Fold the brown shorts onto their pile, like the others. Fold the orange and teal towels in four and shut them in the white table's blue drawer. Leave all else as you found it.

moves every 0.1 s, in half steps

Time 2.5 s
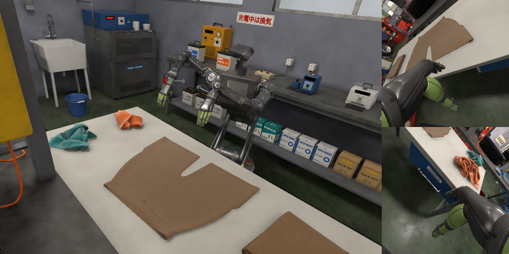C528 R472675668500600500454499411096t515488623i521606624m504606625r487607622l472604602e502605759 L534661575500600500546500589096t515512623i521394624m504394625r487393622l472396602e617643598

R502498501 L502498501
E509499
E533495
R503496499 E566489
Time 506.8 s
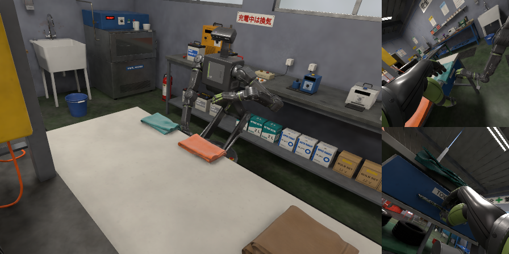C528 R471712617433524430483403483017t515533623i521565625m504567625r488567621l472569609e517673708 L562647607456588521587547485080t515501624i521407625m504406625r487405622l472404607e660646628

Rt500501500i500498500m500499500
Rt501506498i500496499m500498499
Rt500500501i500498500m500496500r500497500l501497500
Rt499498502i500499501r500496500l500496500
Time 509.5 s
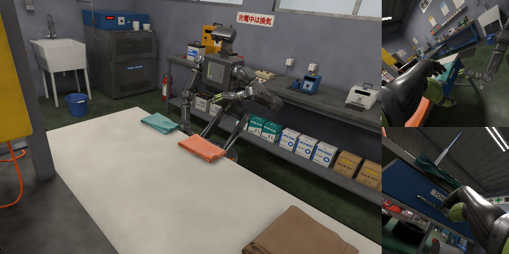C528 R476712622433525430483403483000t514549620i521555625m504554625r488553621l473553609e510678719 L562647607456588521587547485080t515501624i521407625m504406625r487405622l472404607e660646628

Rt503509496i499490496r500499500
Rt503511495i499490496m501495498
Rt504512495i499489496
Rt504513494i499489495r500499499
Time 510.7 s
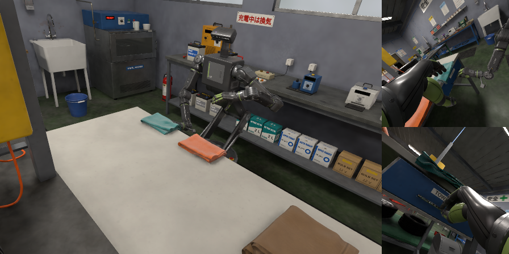C528 R476712623434534433476406476000t514542623i521554626m504553625r488553621l473553609e505679725 L562647607456587521587547485080t515501624i521407625m504406625r487405622l472404607e660646628

R500498503m500497500
Rt510504500i501509502m499503501
Rt534518492i503544501m499524507r498512504l498504501
Rt545532479i505571486m499563502r495542505l490522502
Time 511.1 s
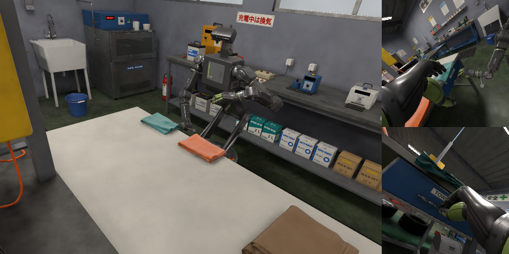C528 R477712623435534433476406476003t529547624i523569629m503559629r487555623l472554610e505679725 L562647607456588521587547485080t515501624i521407625m504406625r487405622l472404607e660646628

Rt536542465i504572471m501581485r495570492l486545494
Rt509545459i502543474m502570470r497570477l490555481
Rt494532470r500548473l494541478
Rt492514487m501514488r500521483l499521484
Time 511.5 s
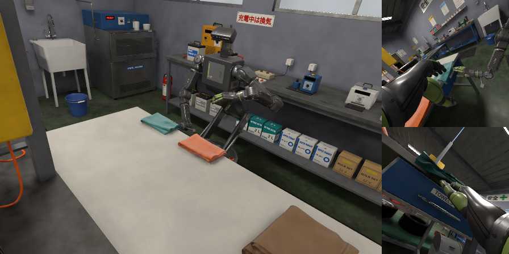C528 R477712623435534433476406476029t562599578i527639602m504648607r482636606l458612595e505679725 L562647607456588521587547485080t515501624i521407625m504406625r487405622l472404607e660646628

Rt496503498i499496503m500501499r500506494l501508493
Rt501498501i498474512m500482512r501494505l501501499
Rt504496503i497455509m500458515r502470514l504486508
Rt504495503i498454497m500448506r503452509l507465510
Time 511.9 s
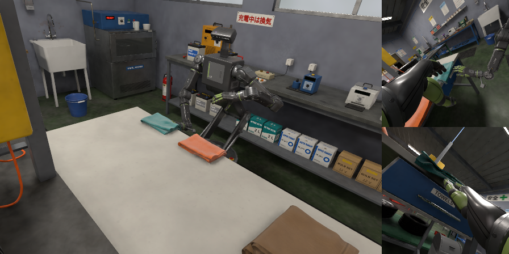C528 R476712623435534433476406476004t560600577i524611613m504629618r484630609l460615592e505679725 L562647607456588521587547485080t515501624i521407625m504406625r487405622l472404607e660646628

Rt505496502i499471493m500460496r503454499l508457501
Rm500479494r502469492l505470495
Rt502498501i500495498r501485494l502486495
Rm500494497l501495498
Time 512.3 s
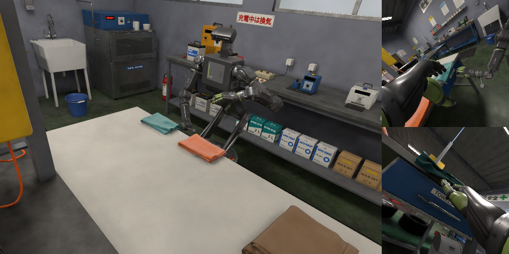C528 R476712623435534433476406476000t564596579i523582606m505588613r487580606l468572593e505679725 L562647607456588521587547485080t515501624i521407625m504406625r487405622l472404607e660646628

Rl500497498
R498496501 L500502503
Re491512508 L500510503e500512500
Re484522513 L500518503e500522500
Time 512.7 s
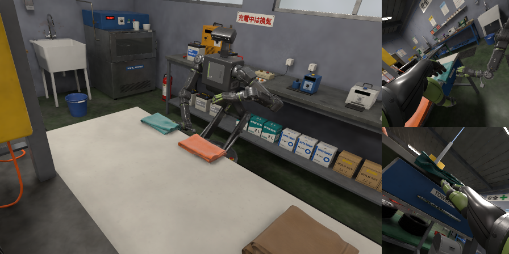C528 R476712623435534432476406476000t564595580i523580605m505584611r487579605l468569591e504680726 L562649607456588521587547485080t515501624i521407625m504406625r487405622l472404607e660647628

Re481528515 L500524503e500528500
Re481530515 L500526503e500532500
Re481534515 L498532501e500536500
Re483534514 L498534501e500538500
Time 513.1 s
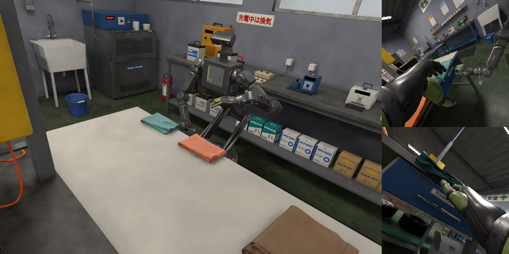C528 R477712623435534433476406476000t564595580i523580605m505584611r487579605l468569591e500687729 L562655607456587521587547485080t515501624i521407625m504406625r487405622l472404607e660654628

Re484534513 L500534503e500538500
R498498501e486530511 L500530503e500534500
Re488526507 L500526503e500530500
R498498501e491520505 L498520501e500522500
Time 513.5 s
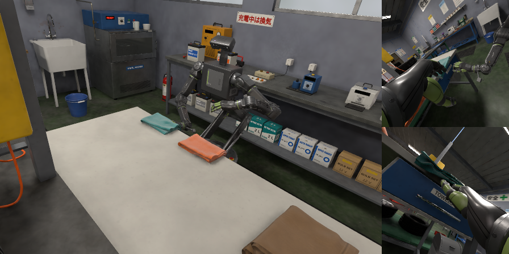C528 R477712623435534433476406476000t564595580i523580605m505584611r487579605l468569591e497694731 L562663607456587521587547485080t515501624i521407625m504406625r487405622l472404607e660662628

Re497514503 L498514501e500516500
hold
hold
hold
hold
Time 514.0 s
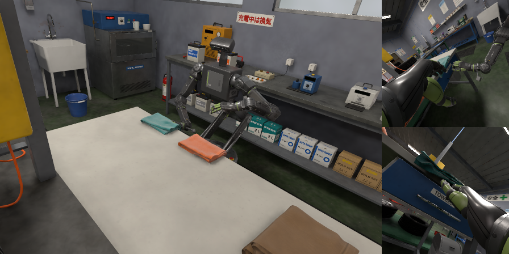C528 R476712623435534433476406476000t564595580i523580605m505584611r487579605l468569591e496695732 L562665607456588521587547485080t515501624i521407625m504406625r487405622l472404607e660663628

R492508491
R484514480
R481516474
R481516477
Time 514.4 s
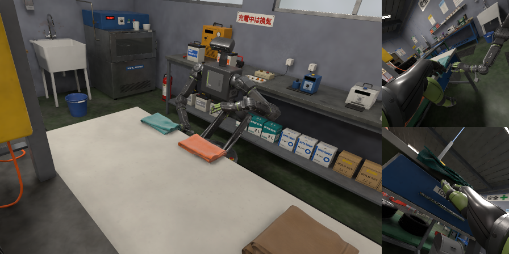C528 R474715619435534432476406476000t564595580i523580605m505584611r487579605l468569591e498694727 L562665607456588521587547485080t515501624i521407625m504406625r487405622l472404607e660664628

R489508486
R497500497501500502500
hold
hold
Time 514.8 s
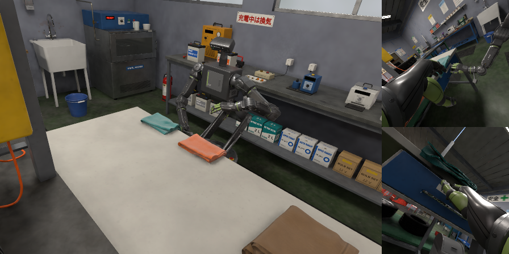C528 R472716617434534433477406475000t564595580i523580605m505584611r487579605l468569591e499694725 L562665607456588521587547485080t515501624i521407625m504406625r487405622l472404607e660664628

R498498501
R496498498
R493498495
R493500495
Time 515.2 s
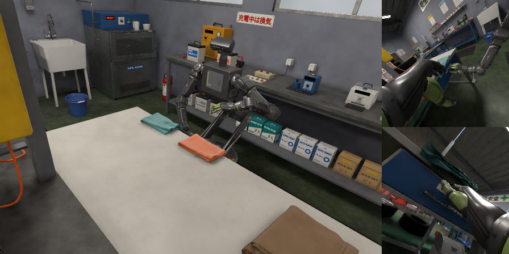C528 R471716616434534433477406475000t564595580i523580605m505584611r487579605l468569591e499693724 L562665607456588521587547485080t515501624i521407625m504406625r487405622l472404607e660664628

R493500495
R493498495
R493498495
R493498495
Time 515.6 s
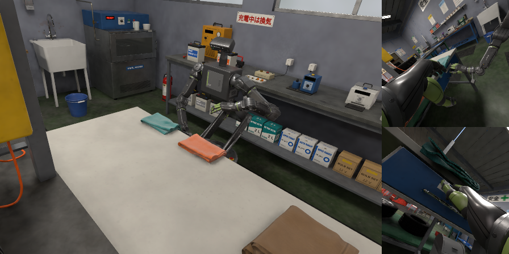C528 R470716615434534433477406475000t564595580i523580605m505584611r487579605l468569591e499693723 L562665607456588521587547485080t515501624i521407625m504406625r487405622l472404607e660664628

R493498495
R493498495
R495498497
R496498498
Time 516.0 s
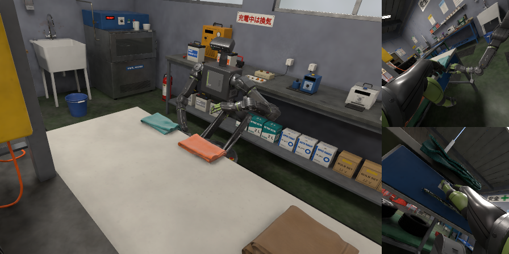C528 R469716613434534433477406475000t564595580i523580605m505584611r487579605l468569591e499692721 L562665607456588521587547485080t515501624i521407625m504406625r487405622l472404607e660664628

R500498500
hold
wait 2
R500504503
R500508503
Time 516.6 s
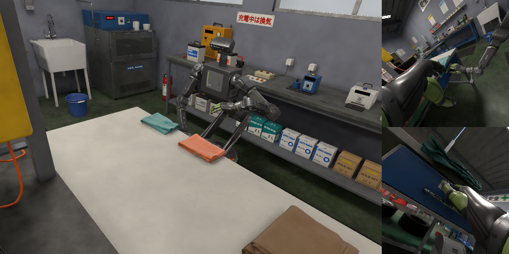C528 R469716613434534433477406475000t564595580i523580605m505584611r487579605l468569591e500692721 L562665607456588521587547485080t515501624i521407625m504406625r487405622l472404607e660664628

R501510502
R501510502
R500512503
R498514501
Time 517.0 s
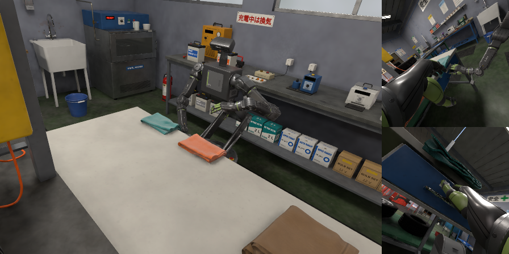C528 R469718613434533433477406475000t564595580i523580605m505584611r487579605l467572591e501692720 L562665607456588521587547485080t515501624i521407625m504406625r487405622l472404607e660663628

R498498501l501496500
Rl501496500
R497498500l501496499
Rl501497500
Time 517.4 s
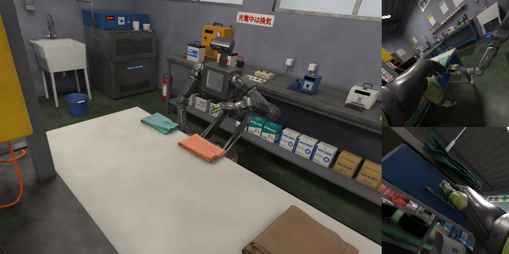C528 R469718613434534433477406475000t564595580i523580605m505584611r487579605l468569591e501692720 L562665607456588521587547485080t515501624i521407625m504406625r487405622l472404607e660664628

Rl501497500
hold
R496500501
R496500498499506498500
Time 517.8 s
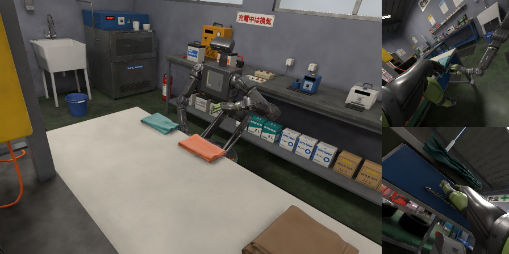C528 R469718613434534433477406475000t564595580i523580605m505584611r487579605l469567590e501692720 L562665607456587521587547485080t515501624i521407625m504406625r487405622l472404607e660664628

R496504498499510498500
R497508497502512499500l499501501
R499508498502510499500
R497508500499508498500l499501501e512490477
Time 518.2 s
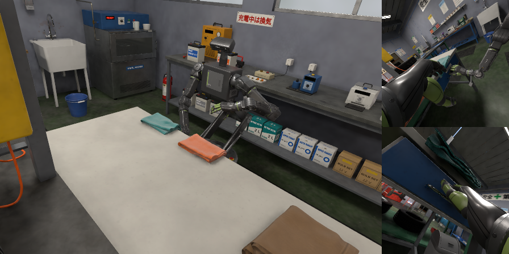C528 R469719613428534439474406477000t564595580i523580605m505584611r487579605l468567591e505692716 L562665607456587521587547485080t515501624i521407625m504406625r487405622l472404607e660664628

R497508500499506498500e508488478
R497508500r500499500e507492484
R497510500r500498500l500501500e507494489
R497512500e505494491
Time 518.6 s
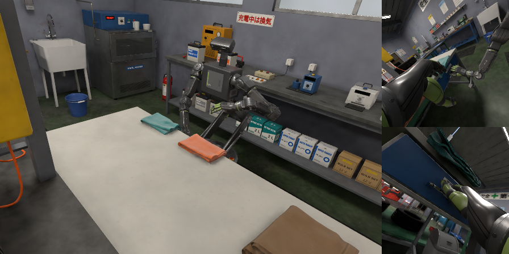C528 R469721613427534441474406478000t564595580i523580605m505584611r487580606l468569591e507690713 L562665607456588521587547485080t515501624i521407625m504406625r487405622l472404607e660663628

R497510500r500497500e505496491
R498506501r500497499
R498508501
R500510500
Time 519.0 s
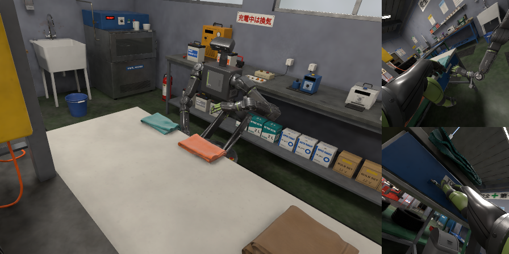C528 R468723613427534441474406478000t564595580i523580605m505584611r487579606l468569591e508689711 L562665607456588521587547485080t515501624i521407625m504406625r487405622l472404607e660663628

R500508500l501499501
hold
hold
Ri499496498m500495498
R501504502i499494495m500493495r500493495l501494496
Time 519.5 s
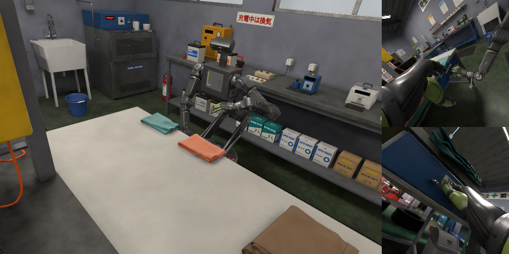C528 R468723613427534441474406478000t564596579i523579604m505582610r487579606l468570591e509689710 L562665607456588521587547485080t515501624i521407625m504406625r487405622l472404607e660663628

R503504503i500494496m500493495
Ri500495497m500494497r500492495l501495496
R505504506i500494497m500494497l500496498
R508504509i500494497m500493496r501492496l500496498
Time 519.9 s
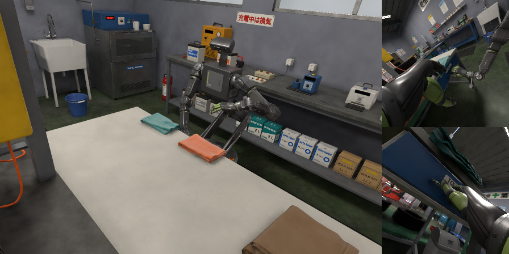C528 R468723613428535440473406478000t564596579i523573600m505573605r487576603l469563586e508689711 L562665607456588521587547485080t515501624i521407625m504406625r487405622l472404607e660663628

R509504511i500494496m500494496l500496498
R511504514i500494496m500494495r501493497l501497497
R515506516i499494496m500494495r500493497l501497497
R518506519i499494496m500495495r500493496l501497497
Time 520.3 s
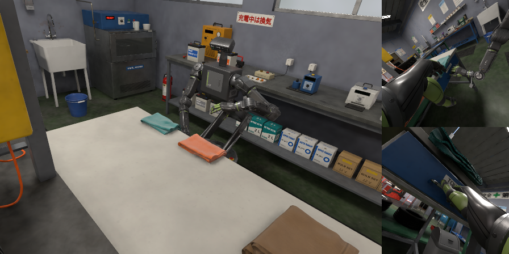C528 R469723613428536440473407477000t564596579i523570597m505567600r487574602l470559583e507690713 L562665606456588521587547485080t515501624i521407625m504406625r487405622l472404607e660664628

R518506519i500495497r500494497l500499499
R516508520l500499499
R516508520i500497498m500497497r500497499l500499499
R516508520m500498498
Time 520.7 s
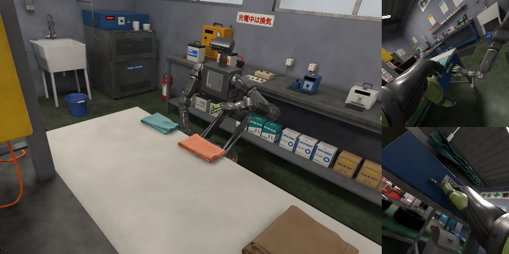C528 R470723615428536440472407477000t564596579i523568595m505565597r487571601l470557581e505691715 L562665607456588521587547485080t515501624i521407625m504406625r487405622l472404607e660664628

R516508520
R516508520i500498499
R518508522r500498499
R518508522
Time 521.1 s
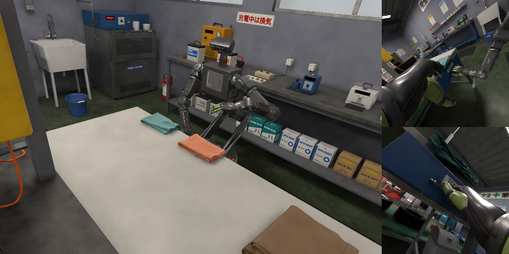C528 R472723617428536441472407477000t564596579i523568595m504565596r487572601l470556581e505692717 L562665607456588521587547485080t515501624i521407625m504406625r487405622l472404607e660664628

R516508520
R516508520
R516508520
R515508519
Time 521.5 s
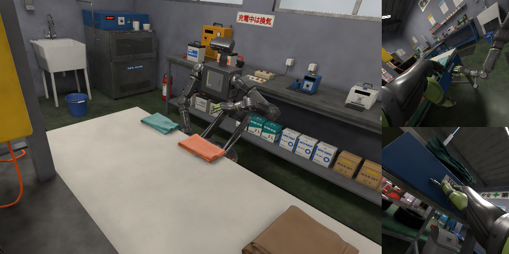C528 R474723618428536441472407477000t564596579i523569595m504565596r487572601l470556581e504693719 L562665607456588521587547485080t515501624i521407625m504406625r487405622l472404607e660664628

hold
hold
R513506516
R518506522
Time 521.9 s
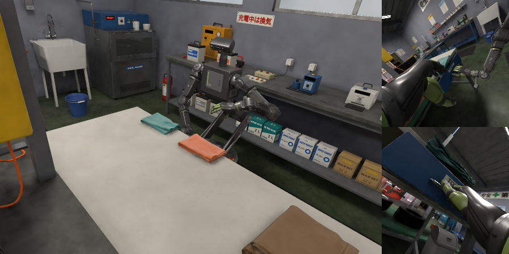C528 R475723619428536441472407477000t564596579i523569595m504565596r487572601l470556581e504693720 L562665607456588521587547485080t515501624i521407625m504406625r487405622l472404607e660663628

R523504528
R527504533
R532504536
R536504541
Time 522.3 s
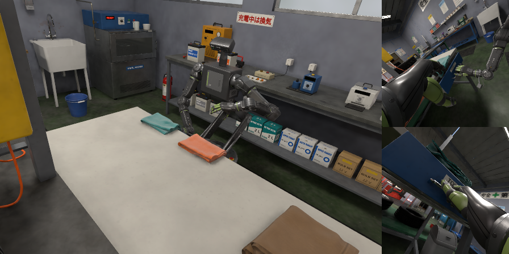C528 R479723623428537441472407476000t564596579i523569595m505565596r487572601l470556581e503695724 L562665606456588521587547485080t515501624i521407625m504406625r487405622l472404607e660663628

R541504544
R542504546
R544504547e506514526
R543504550e506512526
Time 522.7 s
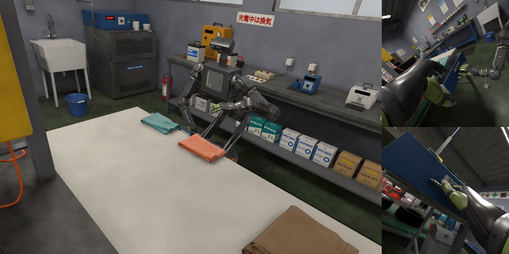C528 R486723630428536441472407476000t564596579i523568595m505565596r487572601l470556581e503698730 L562665607456588521587547485080t515501624i521407625m504406625r487405622l472404607e660664628

R543504550e509514526
R542504548
R542504548495502504500
R543504550
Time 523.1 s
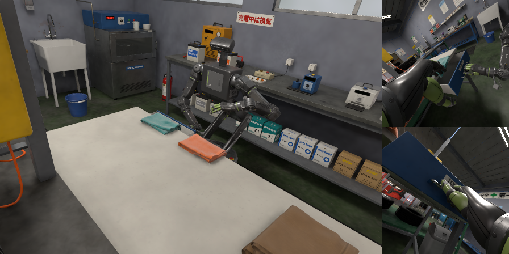C528 R493723638428536441472407477000t564596579i523568595m505565596r487572601l470556581e504700736 L562665607456587521587547485080t515501624i521407625m504406625r487405622l472404607e660664628

R543506550
R542506548
R541506547
R539506545
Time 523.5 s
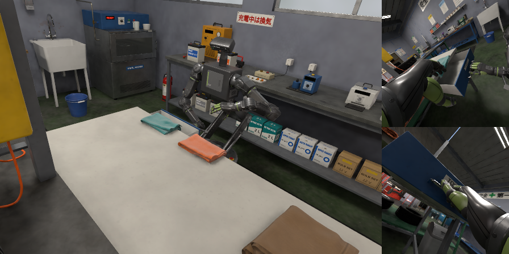C528 R501724646428536441473407477000t564596579i523568595m505565596r487572601l470556581e506702741 L562665607456588521587547485080t515501624i521407625m504406625r487405622l472404607e660663628

R535506543
R532506539
R528506534
R522506531
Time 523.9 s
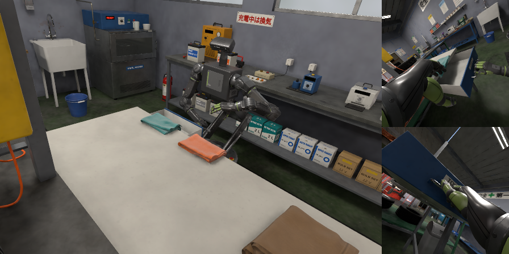C528 R507724651428536441473407477000t564596579i523568595m505565596r487572601l470556581e507704745 L562665607456588521587547485080t515501624i521407625m504406625r487405622l472404607e660663628

R516506523
hold
hold
hold
R510506515
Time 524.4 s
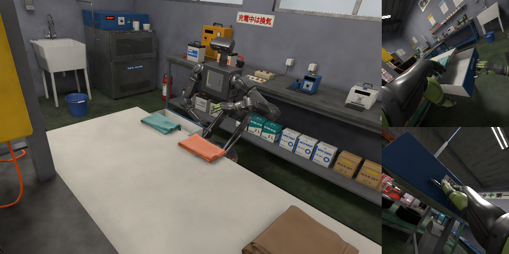C528 R508724653428536441473407477000t564596579i523569595m505565596r487572601l470556581e508704746 L562665607456588521587547485080t515501624i521407625m504406625r487405622l472404607e660663628

R514506520e503502500
R515506521e504502502
R515504521
R515504521
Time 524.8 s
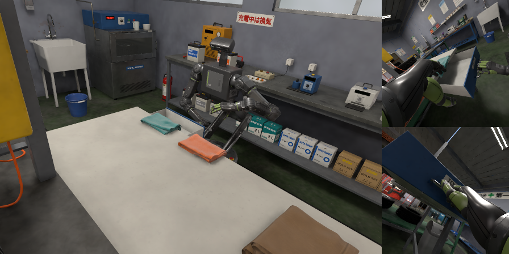C528 R510724654428536441473407477000t564596579i523569595m505565596r487572601l470556581e508704746 L562665607456588521587547485080t515501624i521407625m504406625r487405622l472404607e660664628

R515506521
R515504521
R515504521
R515504521
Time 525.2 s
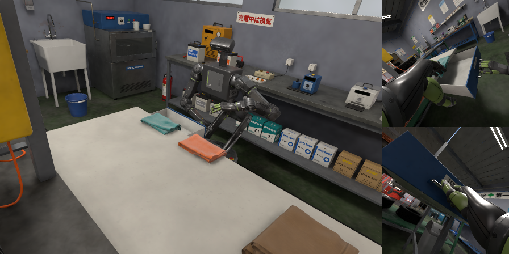C528 R511724656428536441473407477000t564596579i523569595m505565596r487572601l470556581e508705747 L562665607456588521587547485080t515501624i521407625m504406625r487405622l472404607e660664628

R515504521
R515504521
R515504521
R515504521
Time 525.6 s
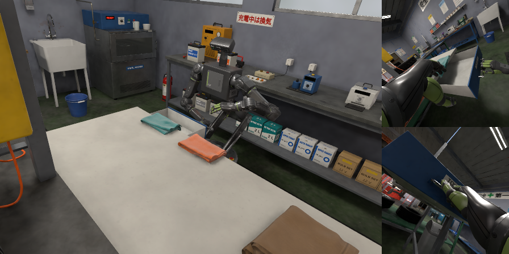C528 R513724658428536441473407477000t564596579i523569595m505565596r487572601l470556581e509705748 L562665607456588521587547485080t515501624i521407625m504406625r487405622l472404607e660664628

R515504521
R515504521
R515504521
R515504521
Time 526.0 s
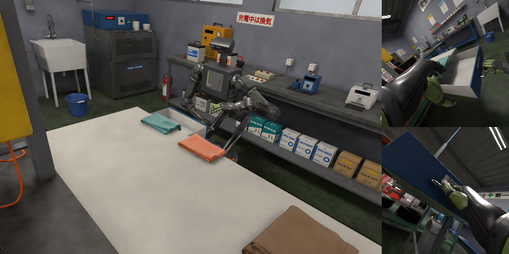C528 R515724660428536441473407477000t564596579i523569595m505565596r487572601l470556581e510705749 L562665607456588521587547485080t515501624i521407625m504406625r487405622l472404607e660664628

R515504521
R515504521
R513504523e516506513
R513504523e518506516
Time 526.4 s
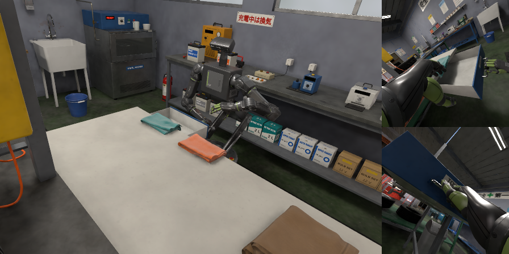C528 R517724662428536441473407477000t564596579i523568595m505565596r487572601l470556581e511706751 L562665607456588521587547485080t515501624i521407625m504406625r487405622l472404607e660664628

R514504520e516506513
R514504520e514504511
R513504523e514504511
R513504523
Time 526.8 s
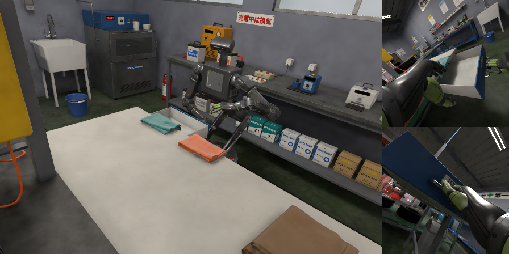C528 R518724663428536441473407477000t564596579i523569595m505565596r487572601l470556581e513706753 L562665607456588521587547485080t515501624i521407625m504406625r487405622l472404607e660663628

R515504521
R515504521
R513504523
R512504521
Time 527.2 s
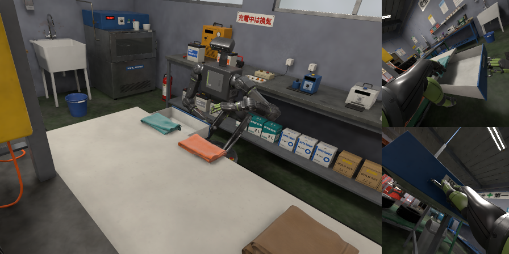C528 R520724665428536441473407477000t564596579i523569595m505565596r487572601l470556581e514707754 L562665607456588521587547485080t515501624i521407625m504406625r487405622l472404607e660663628

R514504520
R515504521e516504513
R513504523e518504516
R513504523e517504515
